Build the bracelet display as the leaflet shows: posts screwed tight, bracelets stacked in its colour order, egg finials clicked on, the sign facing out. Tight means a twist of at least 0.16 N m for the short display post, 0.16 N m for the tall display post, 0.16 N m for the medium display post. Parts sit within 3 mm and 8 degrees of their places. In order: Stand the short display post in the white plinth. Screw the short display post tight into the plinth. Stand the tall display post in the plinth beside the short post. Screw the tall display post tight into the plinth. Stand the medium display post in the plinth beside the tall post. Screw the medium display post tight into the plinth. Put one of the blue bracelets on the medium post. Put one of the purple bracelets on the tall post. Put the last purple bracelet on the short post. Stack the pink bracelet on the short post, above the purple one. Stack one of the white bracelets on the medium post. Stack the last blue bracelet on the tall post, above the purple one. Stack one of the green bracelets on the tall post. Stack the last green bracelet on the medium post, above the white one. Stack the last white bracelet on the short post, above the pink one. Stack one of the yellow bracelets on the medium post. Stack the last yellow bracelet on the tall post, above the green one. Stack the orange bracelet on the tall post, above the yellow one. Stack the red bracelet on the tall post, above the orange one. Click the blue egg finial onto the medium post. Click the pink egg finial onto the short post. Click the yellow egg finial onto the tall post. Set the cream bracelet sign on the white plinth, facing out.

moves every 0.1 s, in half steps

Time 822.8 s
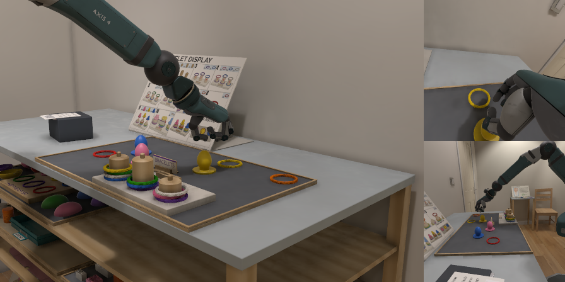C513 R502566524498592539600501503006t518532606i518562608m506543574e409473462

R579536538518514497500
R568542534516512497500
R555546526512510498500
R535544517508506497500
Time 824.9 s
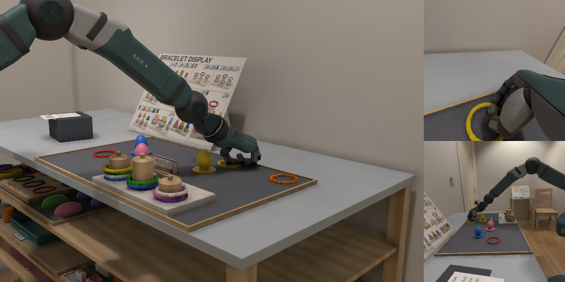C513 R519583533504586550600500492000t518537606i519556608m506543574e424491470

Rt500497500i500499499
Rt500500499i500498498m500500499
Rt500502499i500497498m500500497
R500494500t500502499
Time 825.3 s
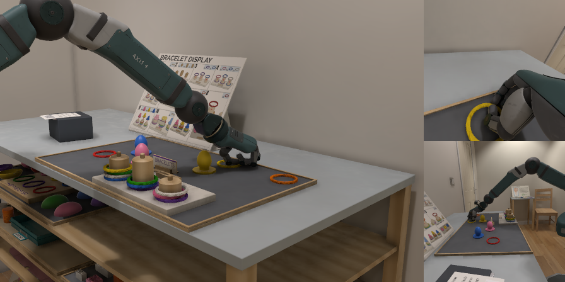C513 R519583533504586550600500492000t518536606i519554607m506543573e424491470

R500484500m500500497
R500476500i500498499m500500497
R500472498t500501500m500500497
R497464496
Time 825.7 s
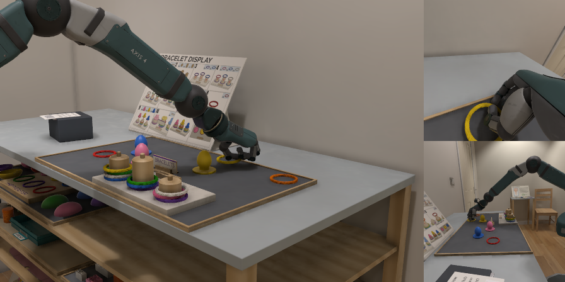C513 R519579533504586550600500492000t518536606i519554607m506544569e422489469

R493456491t500502500
R480446477500502500500
R468440463
R453442447500504500500
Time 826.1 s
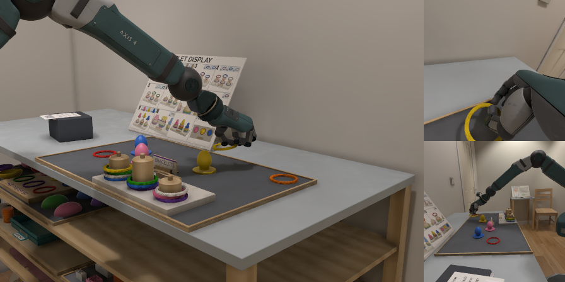C513 R515568528505586550600499491000t518536606i519554607m506543568e416481465

R443448434500504500500
R438456427500506500500t500503498i500498499
R437464423500506500500
R435472423498506500500i500497499m500501499
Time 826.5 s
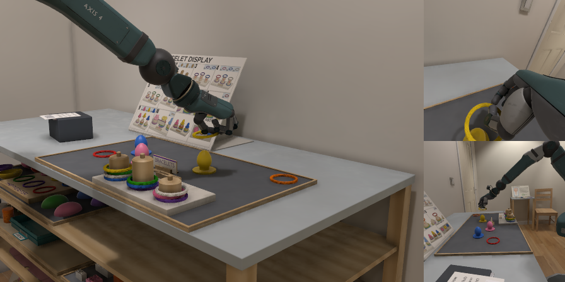C513 R503558513508586550599498486000t518536606i519554608m506543568e402468455

R433476422498508500500t500504498m500501498
R431480420498508500500i501496498m500501498
R433484420498508500500m500500498
R433490420498510500500
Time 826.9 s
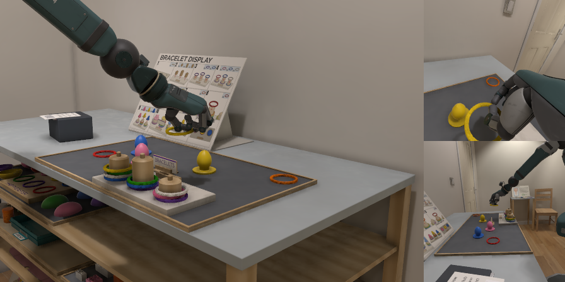C513 R488553496512586550598497481000t518537606i519554608m506545566e387460445

R435494419500510500500
R437500425498510500500
R445506434498510500500
R462512451498508502500
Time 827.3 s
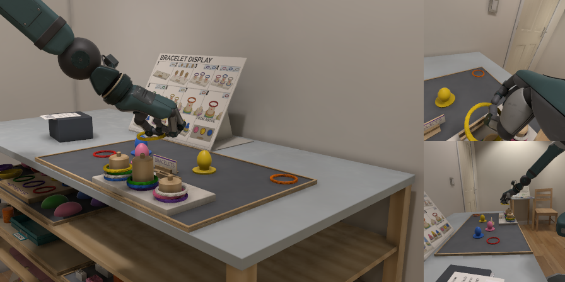C513 R475553480517586548596497473000t518537606i519554608m506544565e372456439

R475516468498506502500
R489512483t500503499
Rt500502500i500498499m500500501
Rt500502499m500500502
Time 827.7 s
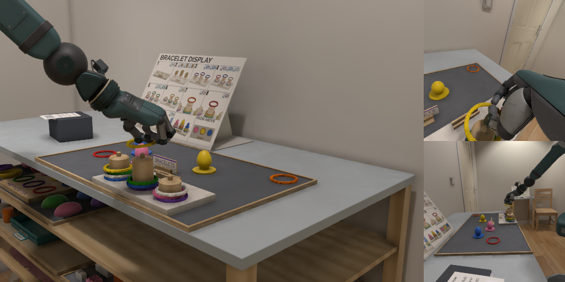C513 R472555476517586548596497471000t518537606i519554608m506544565e369456438

hold
R500502500m500500502
R502514500497500509500
R502526500495498517500
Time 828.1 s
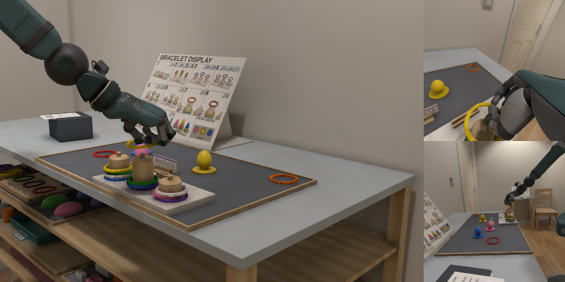C513 R472557476515587547596500471000t518537606i519554608m506544567e371456438

R502526500494498513500
R502520500
R500514498
R500510500t500501499
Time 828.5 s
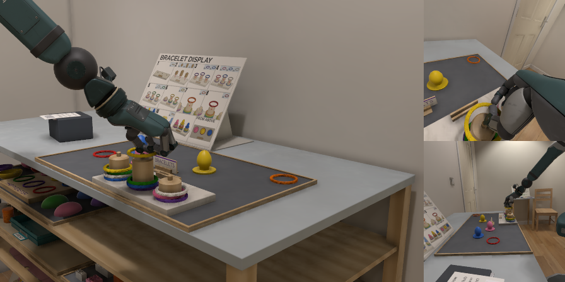C513 R472561476509589545596504471000t518537606i519554608m506544568e375457439

Rt500501500i500499500
R500500500t500499500i500501500
Rt500497501i500504500
Rt500494502i499506500
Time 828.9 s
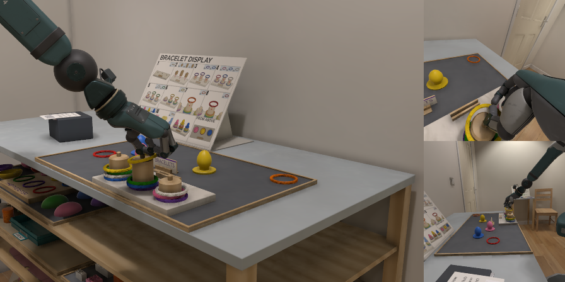C513 R472562476509589545596504471000t518536606i519555608m506544568e375457439

Rt500496500i499507500m500500502
Rm500499504
Rt500500499m500499505
hold
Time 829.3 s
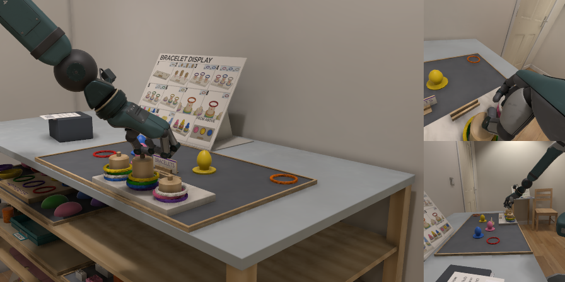C513 R472562476509589545596504471006t518532606i518562608m506543571e375457439

Rm500500502
Rm500501502
hold
Rm500500501
R500498500
R500486500
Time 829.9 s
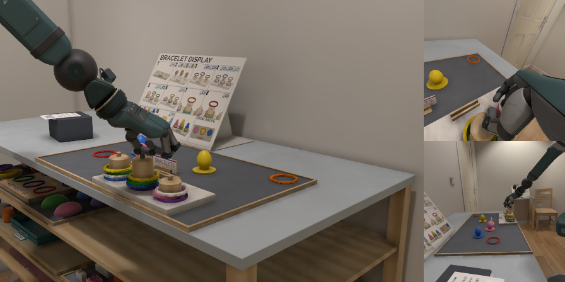C513 R472561476509589545596504471006t518532606i518562608m506543574e375457439

R504476501
R521478507496494501500
R543490515490488500500
R569502526486482498500
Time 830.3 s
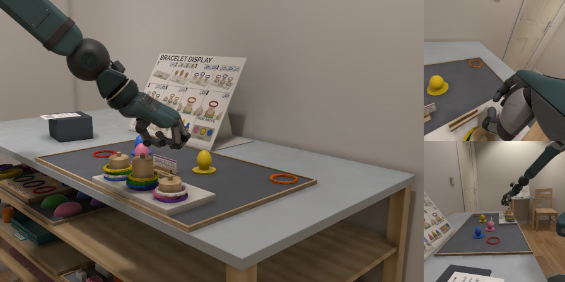C513 R478558478507591541597503477006t518532606i518562608m506543574e377457440

R584512531482478499500
R592520534479476497500
R592524534479474497500
R590524532479474497500
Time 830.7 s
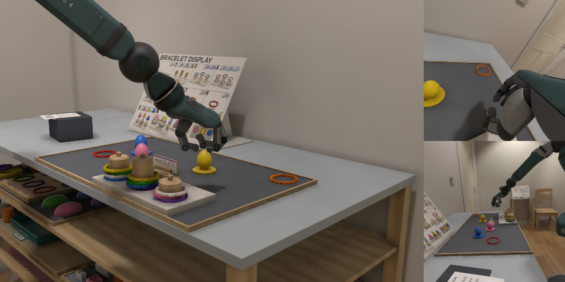C513 R498562485501596527600500496006t518532606i518562608m506543574e396463446

R590526532481476497500
R590530532481476497500
R590532532481476495500
R588532533483476495500
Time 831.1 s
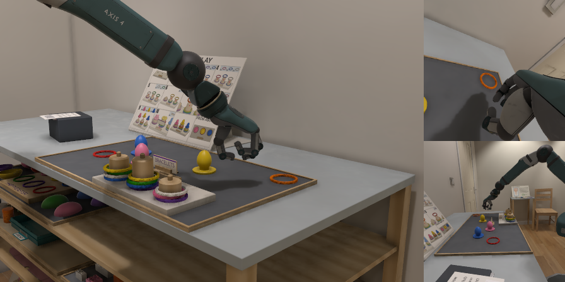C513 R517569492499599513599499514006t518532606i518562608m506543574e413474452

R586534533483476497500
R578536530483478497500
R567538526487480496500
R547532517491486497500
